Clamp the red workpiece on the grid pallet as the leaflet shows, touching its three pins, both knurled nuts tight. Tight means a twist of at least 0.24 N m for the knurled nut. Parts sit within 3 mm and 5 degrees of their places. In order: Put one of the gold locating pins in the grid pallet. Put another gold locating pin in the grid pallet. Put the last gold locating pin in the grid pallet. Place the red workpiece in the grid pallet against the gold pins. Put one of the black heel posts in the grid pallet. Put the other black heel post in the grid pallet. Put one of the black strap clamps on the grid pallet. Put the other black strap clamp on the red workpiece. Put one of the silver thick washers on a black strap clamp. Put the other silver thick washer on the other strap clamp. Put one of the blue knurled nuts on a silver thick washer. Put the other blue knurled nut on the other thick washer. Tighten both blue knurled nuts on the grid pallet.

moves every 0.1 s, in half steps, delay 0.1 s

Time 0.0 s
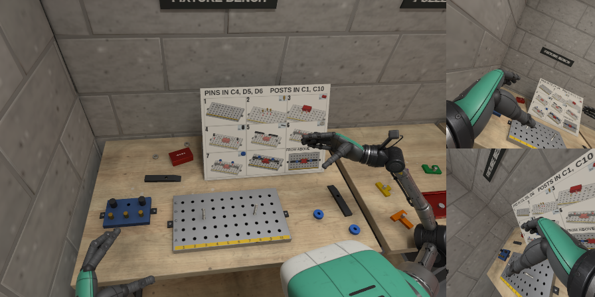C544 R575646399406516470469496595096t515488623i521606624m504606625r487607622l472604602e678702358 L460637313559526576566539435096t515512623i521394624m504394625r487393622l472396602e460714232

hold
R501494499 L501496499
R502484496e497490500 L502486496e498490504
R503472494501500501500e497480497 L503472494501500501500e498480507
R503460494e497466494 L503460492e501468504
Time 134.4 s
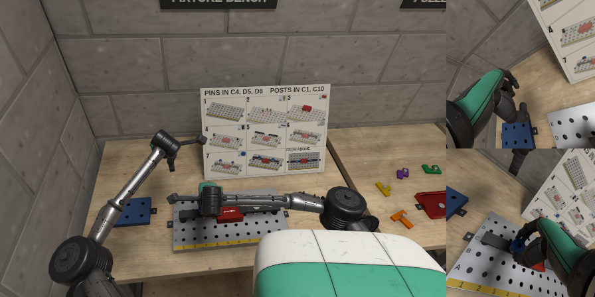C544 R493696381496600501498498600028t513522624i523566625m506566625r490543556l478542551e581648349 L464675412498600502528502404022t516479607i517427608m507456574r490460566l478461560e431649315

R493506496496500501500t504514497i499491498m500494498
R489508494494500503500t501505499i500496499m500498499
Rt500499500i500501500m500501500
R490502493m500501500
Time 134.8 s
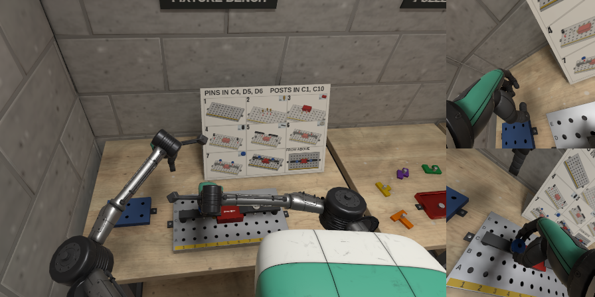C544 R492696381495600500499500600030t512522624i524566625m506567625r490543556l478542551e580648349 L464675412498600502528502404022t516479607i517427608m507456574r490460566l478461560e431649315

R496480496500500497500t501498500i500502500m500501500e497484503
R509456497503498497500t501497500i500502500m500501500e507472507
R533450496503492497500t500495500i500506500m500505500r500499501l500500501
R562460496501484499500t501492500i500510500m500511499r500498503l500499504
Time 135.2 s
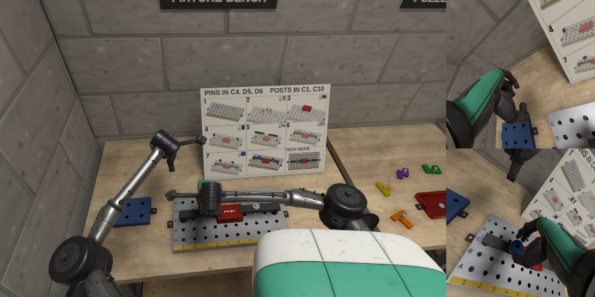C544 R494690381496600501496499600036t513519624i524570626m506570626r490543556l478542551e583644350 L463675412498600502528502404022t516479607i517427608m507456574r490460566l478461560e431649315

R595486495501474499500t501496500i500509500m500509500r500497505l501497504
R620508496501466499500r500498506l501498505e647504495
R633520492500462500500t501501500l500500502e665506475
R635520490500462500500l500500502e661502457
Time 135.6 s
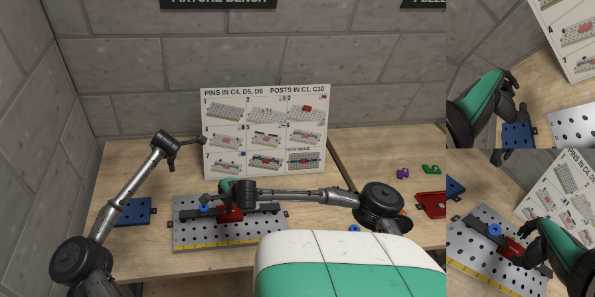C544 R517690379497600501474498597049t514514624i524578626m506579626r490540562l479539556e611645349 L464675412498600502528502404022t516479607i517427608m507456574r490460566l478461560e431649315

R635520490500462500500r500500502l500500502e656498437
R635522490500460497500r500500502e646496421
R635520490500460497500r500500502e636490405
R635522490499462499500r500500502l501500502e617488396
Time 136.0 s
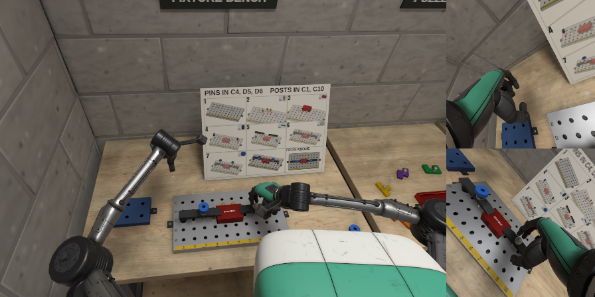C544 R545694377497600500448498585049t515515624i524578626m506579626r490540564l478539558e642644333 L464675412498600502528502404022t516479607i517427608m507456574r490460566l478461560e431649315

R636522492500462500500e603480388
R636520492501462499500
R636518492501462499500
R636522492499462499500
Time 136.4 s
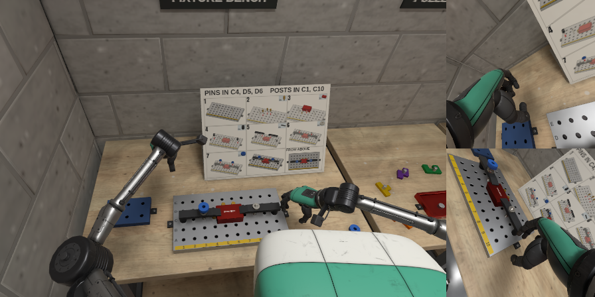C544 R573698375498600500427498568049t515515624i524578626m506579626r490540566l479539559e660640310 L464675412498600502528502404022t516479607i517427608m507456574r490460566l478461560e431649315

R636522492499462499500
R636522492499462499500
R636520492499462499500
R633520492499462499500
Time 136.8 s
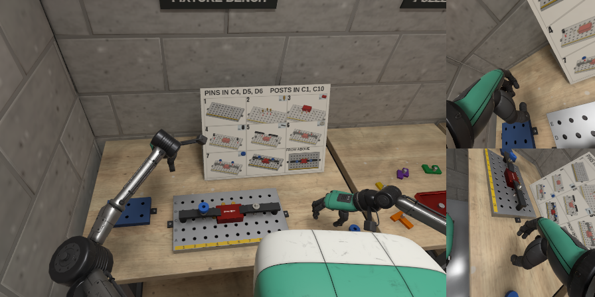C544 R601703373498600499411499545049t515515624i524578626m506579626r490540566l479539559e666637295 L464675412498600502528502404022t516479607i517427608m507456574r490460566l478461560e431649315

R625520491499464499500
R611520491499468499500
R575526495499478499500
R537530498499488499500
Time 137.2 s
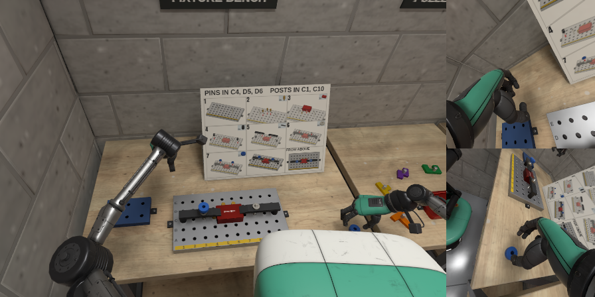C544 R623707372498600499403499525049t515515624i524578626m506579626r490540566l479539559e666636292 L464675412498600502528502404022t516479607i517427608m507456574r490460566l478461560e431649315

R511522500
hold
hold
hold
hold
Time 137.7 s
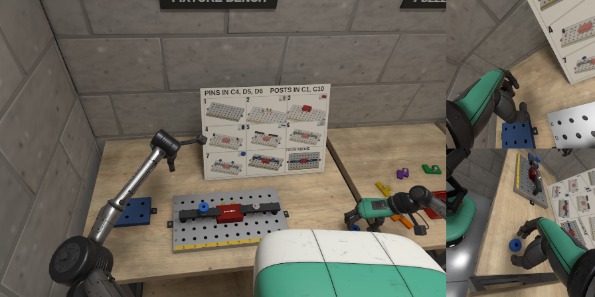C544 R624710372499600499403499523049t515515624i524578626m506579626r490540566l479539559e666637293 L464675412498600502528502404022t516479607i517427608m507456574r490460566l478461560e431649315

hold
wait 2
R491512505
R487524510
R491530508
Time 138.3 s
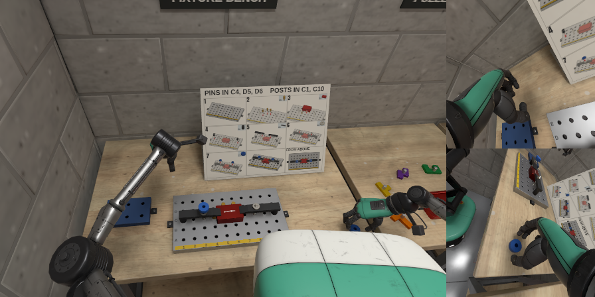C544 R623712373499600498403499522049t515515624i524579626m506579626r490540566l479539559e666638295 L464675412498600502528502404022t516479607i517427608m507456574r490460566l478461560e431649315

R497528506
hold
R499506499
hold
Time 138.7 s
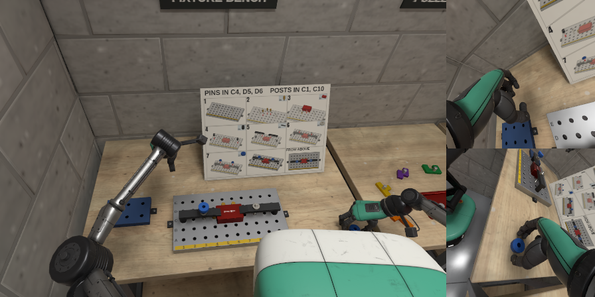C544 R622716374499600498403499523049t515515624i524579626m506579626r490540566l479539559e665639297 L464675412498600502528502404022t516479607i517427608m507456574r490460566l478461560e431649315

hold
R501498499t500503500i500497500m500497500
Rt500505500i500495500m500495500
Ri500495500m500495500
R501498499t500504500i500495500m500495500
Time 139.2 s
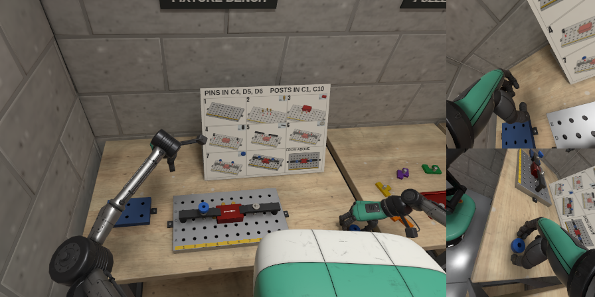C544 R622716373499600499403499523042t515518624i524575626m506575626r490540566l479539559e665639296 L464675412498600502528502404022t516479607i517427608m507456574r490460566l478461560e431649315

Rt500504500i500494500m500495500
Ri500495500m500495500
Rt500504500i500494500m500495500
Rt500499500i500494500m500495500
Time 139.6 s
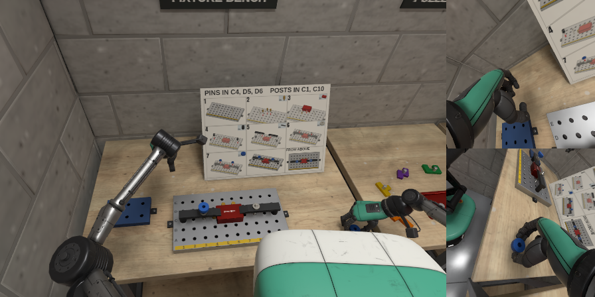C544 R623716373499600499403499523033t515521624i524569626m506569626r490540566l479539559e665639296 L464675412498600502528502404022t516479607i517427608m507456574r490460566l478461560e431649315

Ri500499500m500494500
Rt501505499i500498499m500498499
R500498500t501514497i499496498m500497498r500500498l500500498
R500492500t501516497i499494498m500497498r500500497
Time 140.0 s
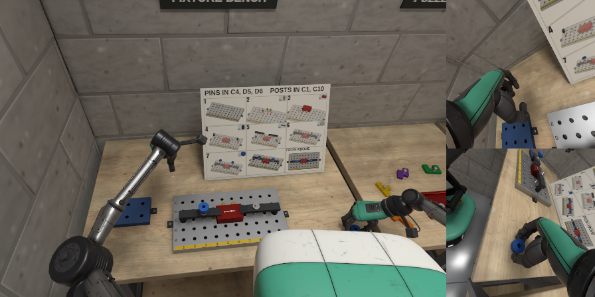C544 R623716373499600499403499523031t515521624i524567625m506566626r490540566l479539559e665639296 L464675412498600502528502404022t516479607i517427608m507456574r490460566l478461560e431649315

R496478501501498501500t501513498l501500497
R486466503501494501500i499493499m500494498r500500497
R450464506500478500500r500500497l501501497
R413470514500460500500t501513497i499492498
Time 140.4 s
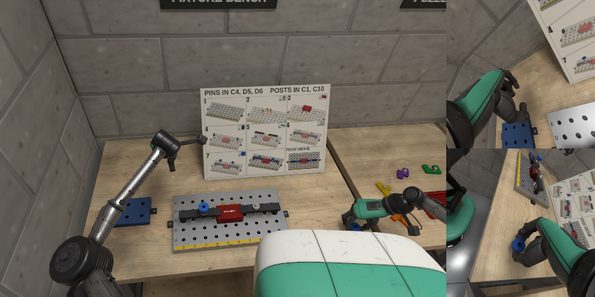C544 R621711374498600499402499519029t515523624i524567625m506567625r490540562l479539556e665638298 L464675412498600502528502404022t516479607i517427608m507456574r490460566l478461560e431649315

R388472519500448500500t502515497m500493498r500500497l500500498e470512584
R379470519500442500500t502516496i499491497m500493497r500501497l500500498
R377468518501440501500t502517496l500500498
R375470517501442501500m500493497r500501498l500501498
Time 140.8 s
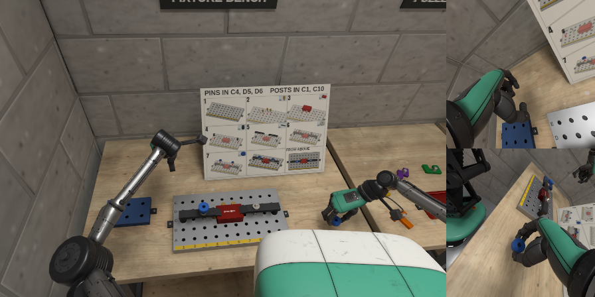C544 R598705377499600499402499481028t515523624i524566625m506567625r490540559l479540553e657641316 L464675412498600502528502404022t516479607i517427608m507456574r490460566l478461560e431649315

R377470516501442501500r500501498e424506600
R377470516501442501500e412504596
R375470517501442501500e396500594
R375470517500442500500r499501499l500501499e382496585
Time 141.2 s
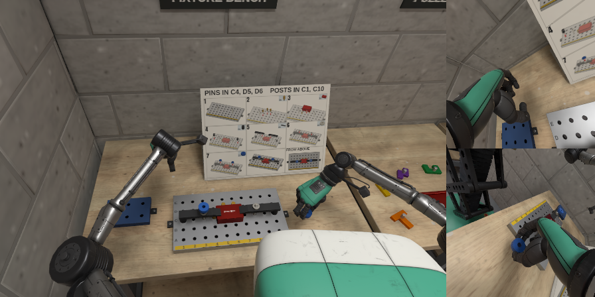C544 R572699381499600499419498441028t515523624i524566625m506567625r490541557l479541552e638642336 L464675412498600502528502404022t516479607i517427608m507456574r490460566l478461560e431649315

R377470516500442500500e368494576
R379468516501444501500e360490562
R388472513501448501500e359488546
R402478511503454500500e369488528
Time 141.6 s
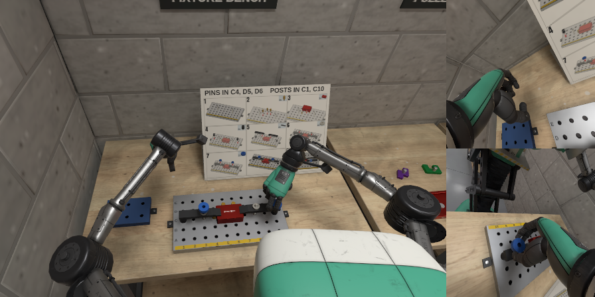C544 R547693384499600498450498414028t515523624i524566625m506567625r490542556l478542551e609641350 L464675412498600502528502404022t516479607i517427608m507456574r490460566l478461560e431649315

R436500506503470500500e406498515
R470516504501486501500
R493516501501496501500
hold
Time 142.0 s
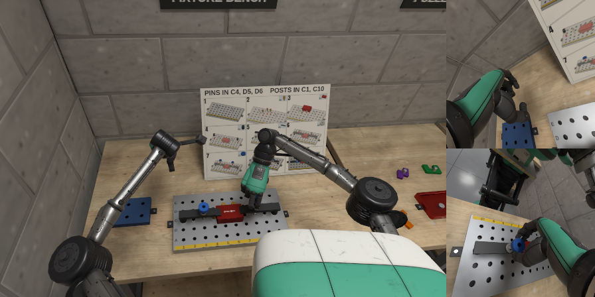C544 R535693386499600499467498406028t515523624i524566625m506567625r490542556l478542551e596641351 L464675412498600502528502404022t516479607i517427608m507456574r490460566l478461560e431649315

R501500499
hold
R501498499500500497500
R507498499499500493500
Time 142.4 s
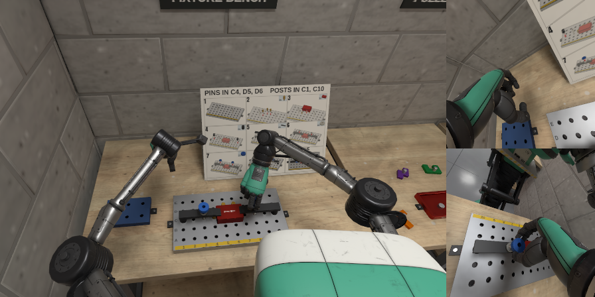C544 R535694386499600499467499406028t515523624i524566625m506567625r490542556l478542551e596641351 L464675412498600502528502404022t516479607i517427608m507456574r490460566l478461560e431649315

R510498499499500490500
R507500499500500492500
R501502499
R500504500
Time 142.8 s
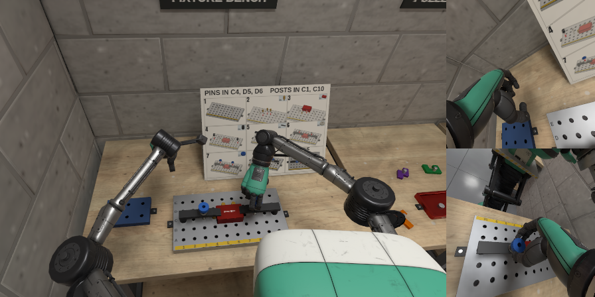C544 R537694386504600499467501406028t515523624i524566625m506567625r490542556l478542551e595641351 L464675412498600502528502404022t516479607i517427608m507456574r490460566l478461560e431649315

R500506500
R501506499
R500506497
R501504499
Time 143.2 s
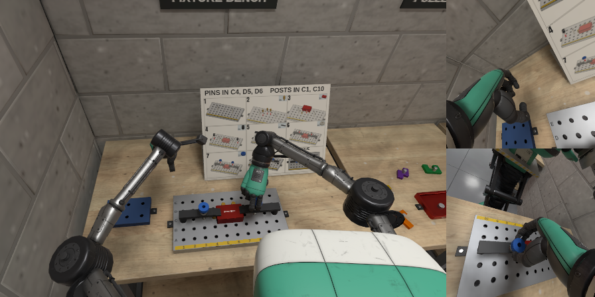C544 R537695386504600499467501406028t515523624i524566625m506567625r490542556l478542551e595641351 L464675412498600502528502404022t516479607i517427608m507456574r490460566l478461560e431649315

R500504500
hold
hold
hold
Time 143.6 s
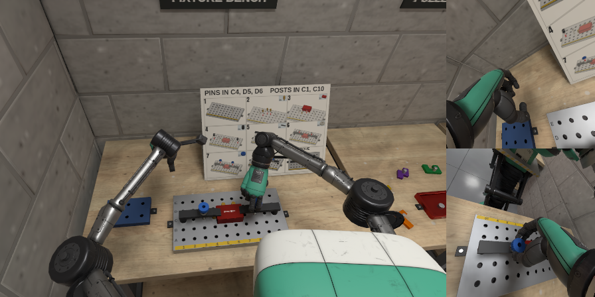C544 R537696386504600499467501406028t515523624i524566625m506566625r490542556l478542551e595642351 L464675412498600502528502404022t516479607i517427608m507456574r490460566l478461560e431649315

Rt503517496m500494498r500501499
Lt501502504i500497506m499500505
Lt501510513i501486515m499495523
Lt501522516i504475516m498473543
Lt500529512i506473510m499448545
Lt501523504i505484503m498448529
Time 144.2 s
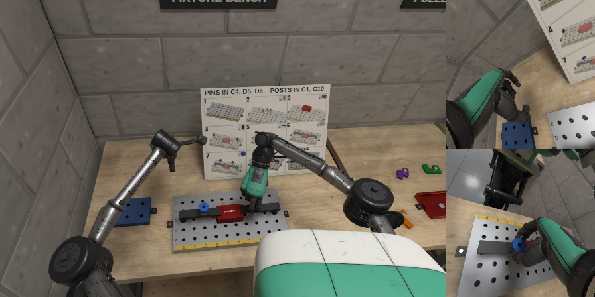C544 R537696386504600499467501406028t515523624i524566625m506567625r490543556l478542551e595642351 L464675412498600502528502404053t518494622i518407624m504445608r490460566l478461560e431649315

Lt499512500i504495500m502466508
Lt498505499i502498499m502481499
Lm502491499
hold
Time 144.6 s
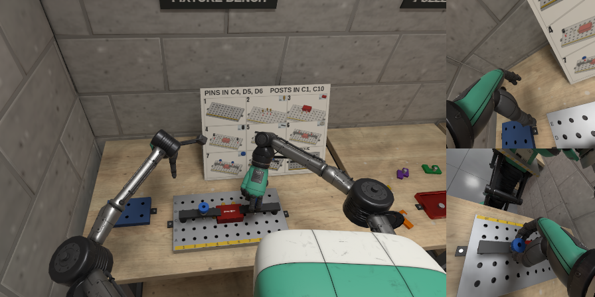C544 R537696386504600499467501406028t515523624i524566625m506567625r490543556l478542551e595642351 L464675412498600502528502404096t516512623i523396625m505397625r490460566l478461560e431649315

L509502492500494500500t499489501i500508501m501509500
L523508478500482500500i500515501m500512500
L542518460499464499500t500488501i500515501m500512500
L561526442500448497500t500489500i500512500m500511500
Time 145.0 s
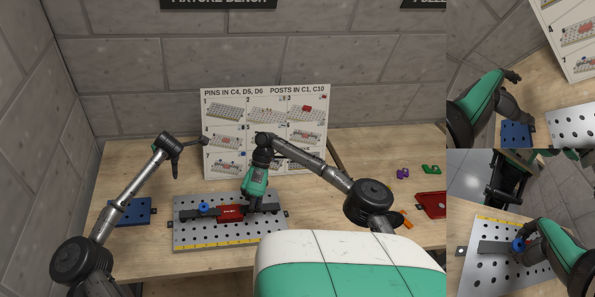C544 R537696386504600499467501406028t515523624i524566625m506567625r490543556l478542551e595642351 L467677409498600502537502407083t515502624i523406625m506404625r490460566l478461560e432650315

L577530430500436497500t500487500i500513500m500512500
L584534423497428497500t500487500i500506500m500512500
L582534424497430497500t500495500i500505500m500505500e553510541
L574528432497440497500t500496500i500503500m500505500e536452543
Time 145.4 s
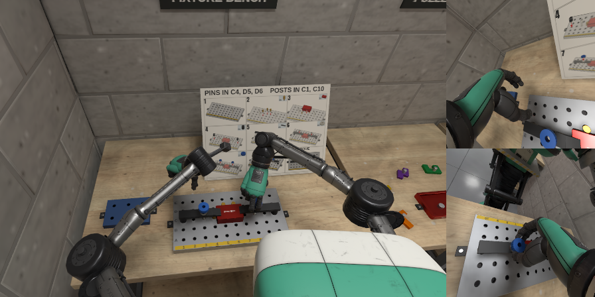C544 R537696386504600499467501406028t515523624i524566625m506567625r490543556l478542551e595642351 L483683394501600501575500434056t515489624i523418625m506418625r490460566l478461560e441655321

L559522443499448499500t500501500i500501500m500501500e523408542
L542516454499458499500t500494500i500503500m500504500r500500499l501499499e523416533
L529512467496468498500t500498500i500501500m500501500r501500500l501499500e521442522
L516506482496484498500t500495500i500503500m500503500e514472512
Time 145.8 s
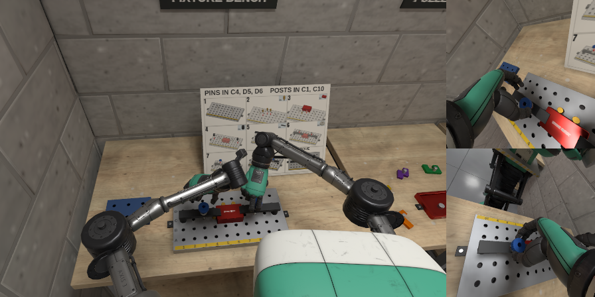C544 R537696386504600499467501406028t515523624i524566625m506567625r490543556l478542551e595642351 L494688383501600502593500463050t515486624i523421625m506421625r490460565l479461559e445640328

Lt500501500i501500500m501500500r500500501
Lt500501500m501500500
Lt500501500i500499500m500499500
L497502500
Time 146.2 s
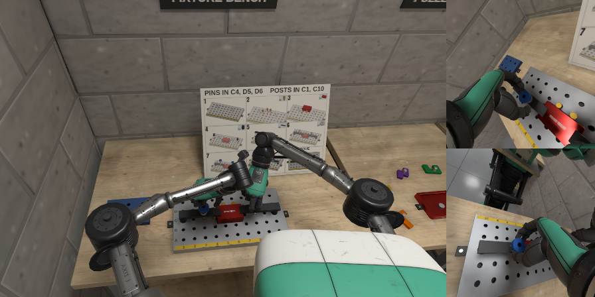C544 R537696386504600499467501406028t515523624i524566625m506567625r490543556l478542551e595642351 L495689382501600500594499467049t515485624i524421625m507421625r490460566l479460560e446639329

L489512497e493490496
L482524493e487484493
L486528494e489482494
L493528496e501486501
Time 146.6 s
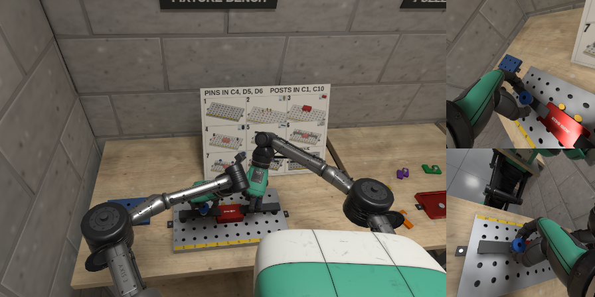C544 R537696386504600499467501406028t515523624i524566625m506567625r490543556l478542551e595642351 L493693381501600500594499467049t515485624i523421625m506421625r490460566l479460560e444637328

L499516499e501490501
L500504500
hold
hold
Lt500497500i500503500m500503500
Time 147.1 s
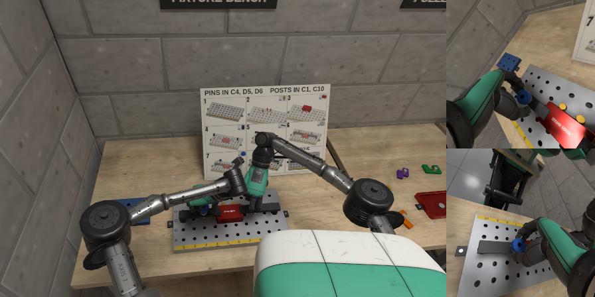C544 R537696386504600499467501406028t515523624i524566625m506567625r490543556l478542551e595642351 L492695381501600500594499467049t515485624i523421625m506421625r490460566l479460560e444635328

Lt500495500i500505500m500505500
Rt503516496i498492498m499495499 Lt500495500m500505500
Lt500495500i500505500m500505500
Lt500496500i500505500m500505500
Rt503515496i499492498 Lt500496500i500505500m500505500
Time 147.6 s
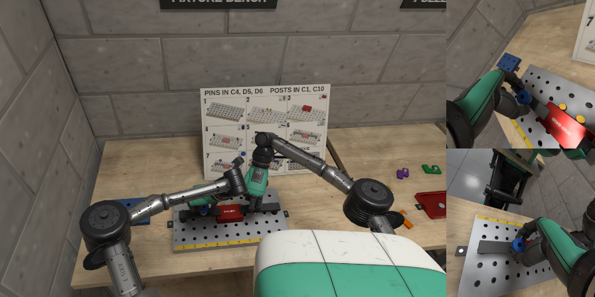C544 R537696386504600499467501406028t515523624i524567625m506567625r490543556l478542551e595642351 L492695381501600500594499467037t515480624i523427625m506427625r490460566l479460560e444635328

Lt500501500i500505500m500505500
Lt500501500i500505500m500505500
Li500505500m500505500
Lt500499500i500501500m500501500
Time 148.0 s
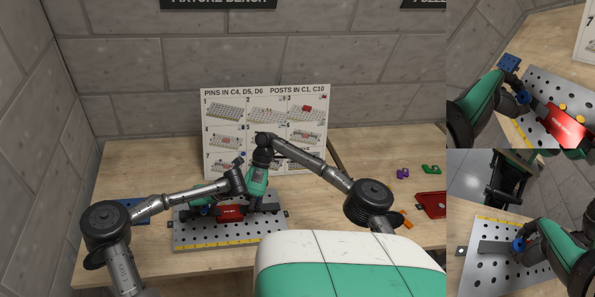C544 R537696386504600499467501406028t515523624i524567625m506567625r490543556l478542551e595642351 L492695381501600500594499467032t515480625i524432626m506433626r490460566l479460560e444635328

Lt500493499i500502499m500502499r500500499l500500499
Lt501487498i499505499m500504498r500500497l500500497
R500500500500510500500 L503500500501510501500t501484497i499507498m500507497e499490499
R500500500500548500500 L500500500501548501500t501486497r500500497e474468481
R501500501500586500500e592504489 L500500500500586500500t501485497i499509498m500508498r500500497l501500498
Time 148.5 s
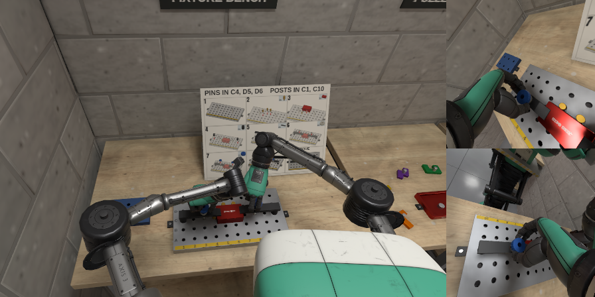C544 R537696386505600499461501408028t516523624i524567625m506566625r490543556l478542551e599642351 L492695381501600500592500461029t515477624i524433625m506434625r490460564l479460557e442633326

R503500503499606501500 L500500500500604500500l501499498
R503498503499610501500e612496473 L500498500500608500500r500500497l501499498
R503498503499610501500t502514497 L500500497501610501500r500500497l500500498
R503498503500608503500 L500500497501608501500
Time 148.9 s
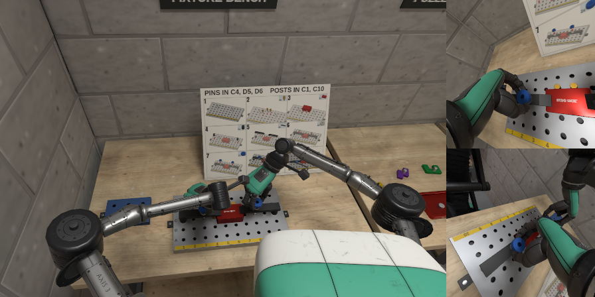C544 R537696386503600496409501459028t515524624i524567625m505567625r490543556l478542551e621641346 L492695381500600499541499409028t516477625i524433626m506434626r490460560l479460555e428630313

R503496503501600501500e571470468 L500500497501602499500t499486497r500499497l500500498
R503496503501594501500 L500500497501594499500
R501496501500588503500 L499502496500588500500
R501496499500584503500 L497502497500584500500i499510497m499509496r500499499l500499498
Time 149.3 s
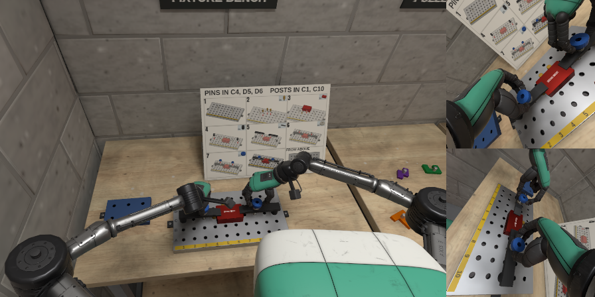C544 R537696386500600495404501529028t516524624i524567625m506567625r490543556l478542551e633635341 L493695381499600500471500404028t516476625i524433626m506433626r490459558l479460553e421631302

R501496499500580500500 L497502497499582499500
R501498499499580499500 L496502498500580497500
R499498499500580500500 L496502498501580499500r499499499e508508514
R499498499500586500500 L496502498500584500500
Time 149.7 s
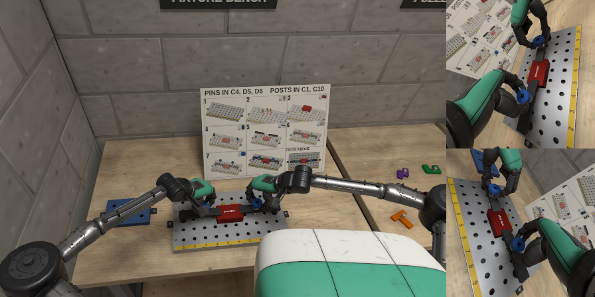C544 R537696386497600496436501577028t516524624i524568625m505567626r490543556l478542551e633632341 L493695381500600501423501437028t516476624i525433626m506434625r490459557l478459551e421632303

R499498499499596501500t500513497m501495498 L496502498499594501500
R499498499497606500500e433506534 L496502498499604501500e541522560
R497498497499608499500 L496502498499610501500
R497498497499610499500e406508535 L494502500497610500500e568512574
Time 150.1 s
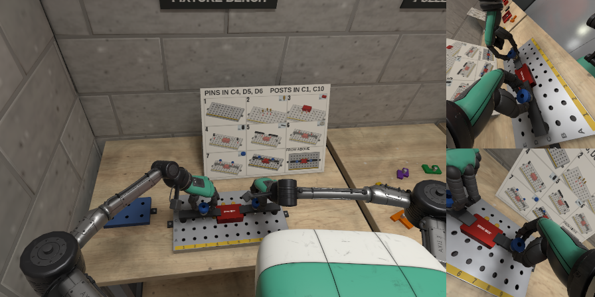C544 R538696386495600499502501600028t514524624i524567625m506567625r490543556l478542551e621633347 L493695381500600502400500501028t515476624i525432626m506433625r490458556l478459551e429636314

R497500497497610497500 L494502500497610500500
R497500497496610498500e402514522 L496502498499610501500
R496502496496608498500t503514497e403488515 L496502498500610503500e585498560
R496500496496592498500e418466507 L494502500499594501500
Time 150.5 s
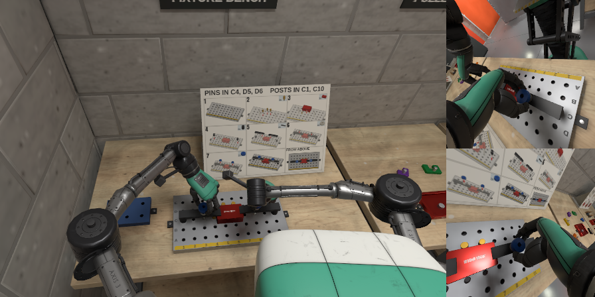C544 R538696386496600504572501569028t513524624i524567625m506567625r490543556l478542551e601634351 L493695381501600502431500572028t514476624i524433626m505433625r490458556l478459551e445637328

R496500496497552497500 L494500500499552501500
R496500496499518499500
L494502500500502503500
R497500497t504513497
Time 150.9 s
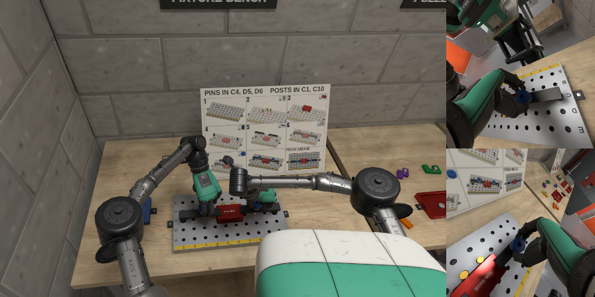C544 R538696386498600505591500542028t514524624i524567625m506567625r490543556l478542551e595631352 L493695381502600501458500591028t514476624i524433625m505433625r490458556l478459551e450637331

R497500497497496500500t502508499i499494499m500496499 L496500501499498501500t502492498i499506498m500506498r500499500
R497500497497490500500t500501500i500499500m500499500e507486499 L496500501499490501500t500499500i500501500m500501500r500499500
R496500498500470500500t499499500i500501500m500501500e511466497 L494502500500470500500t500501500i500499500m500499500r500501500
R496500501501434499500t499498500i500501500m500502500 L494502500500434500500t500502500i500499500m500499500r500501500
